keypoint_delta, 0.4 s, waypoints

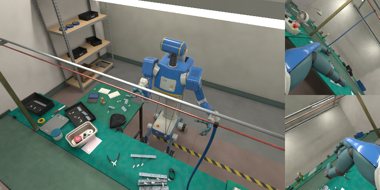R -35 888 949, 22 13 -97, -95 -21 -24, 29, tips 16 16 107, 16 77 108, 6 44 74. L 435 1056 804, -99 -10 -13, -12 -5 99, 96, tips 15 12 123, 21 -106 124, 4 -106 125. Base. Camera 2045, 0 67 74, 100 0 0

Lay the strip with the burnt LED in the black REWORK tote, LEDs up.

R499528446506571529515544507t500500500i501500500m500500500 L499500500501500499501500499
